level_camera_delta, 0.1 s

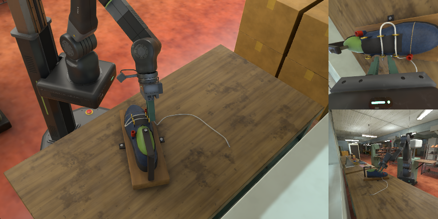R -15 834 736, 11 85 -51, -18 52 83, 23. Camera 946, 3 74 68, 100 -3 0

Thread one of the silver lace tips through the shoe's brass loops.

R500500500500500500477
